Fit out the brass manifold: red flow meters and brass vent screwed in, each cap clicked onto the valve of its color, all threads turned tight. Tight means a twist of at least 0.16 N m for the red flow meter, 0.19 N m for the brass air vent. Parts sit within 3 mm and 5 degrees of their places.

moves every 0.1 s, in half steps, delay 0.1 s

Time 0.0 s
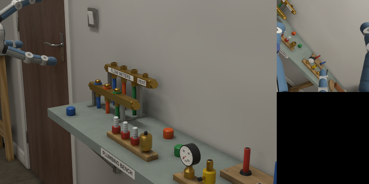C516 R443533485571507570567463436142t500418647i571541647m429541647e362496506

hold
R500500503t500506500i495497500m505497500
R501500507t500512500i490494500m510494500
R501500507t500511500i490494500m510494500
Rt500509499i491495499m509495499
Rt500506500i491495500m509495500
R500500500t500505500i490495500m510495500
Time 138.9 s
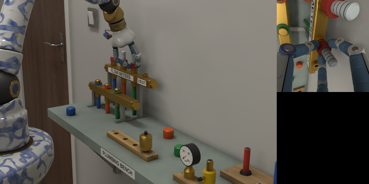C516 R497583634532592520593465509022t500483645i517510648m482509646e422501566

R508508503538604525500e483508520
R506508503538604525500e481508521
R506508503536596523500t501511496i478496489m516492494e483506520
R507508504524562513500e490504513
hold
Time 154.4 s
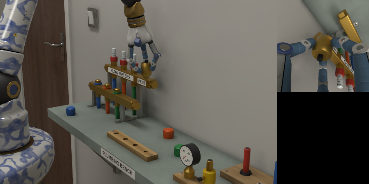C516 R509578607519598509417511555033t500476646i522513646m479512646e428499559

R502482554500488500500
R502498534501492501500
R501502516503494500500
hold
hold
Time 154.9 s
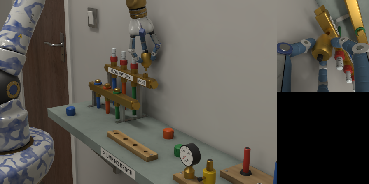C516 R509574619517598511412510546033t500476646i522513646m479512646e431503566

hold
R499500499
R497504497
R496506496501500499500
R496508496503500497500
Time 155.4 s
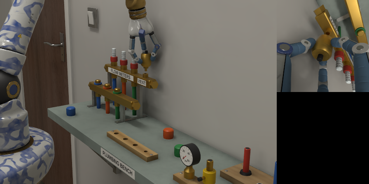C516 R509574619518598512412511546033t500476646i522513646m479512646e431503565

R497510497
R499510499
R500510500
R500510500
R500510500
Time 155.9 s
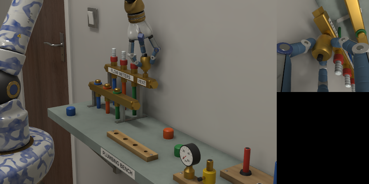C516 R508578619519597513412511546033t500476646i522513646m479512646e430502564

R500506500
R500502500
hold
hold
R500502500506502489500
R499502499515502478500m513490494
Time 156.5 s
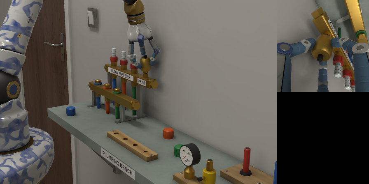C516 R508578618522597514413513547033t500476646i522513646m480512646e429501563

R497504497517500472500
R499504499517504475500
R500502500520522489500i486490494m515490492
R503502503524544505500i487491496
R504502501531568517500
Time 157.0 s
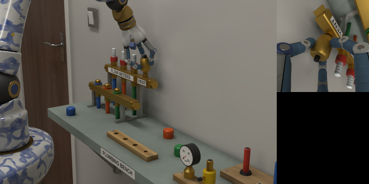C516 R508578618537590524423515562034t500475647i522511644m478513647e422497556

R504502501539590523500
R504504501542600526500i485494495m515487491e486504517
R503504500543602528500
R503502500546602528500i484496495m514484491
R503502500546602528500m514482491
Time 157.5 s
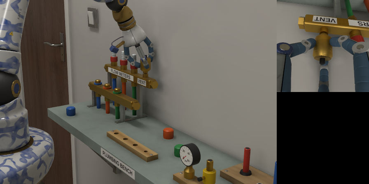C516 R508578618538590523490479597034t500477645i523510645m479517647e420498559

R503502503546602528500i482496494m513480490e486506520
R503504503545602529500
R503504503546602528500t500509497
R504506504546602528500i481494492m516484490
R506504503546602528500i480494491m516490492e484510527
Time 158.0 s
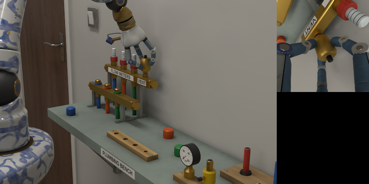C516 R507578618538590523579456541033t500478644i523513648m477509646e415499565

R506504503546602528500
R506504503546602528500m515494494
R506504503545602529500
R504504501545602529500m515496495
R504504501546602528500m514497496e481520535
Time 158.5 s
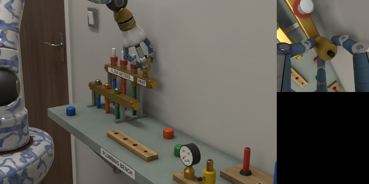C516 R507579618537590523586476454033t500477645i525512648m479507644e412502571

R504502501545602526500i477496489m514497496
R504502501542594526500
R504502501529560516500
R504502501513524504500
hold
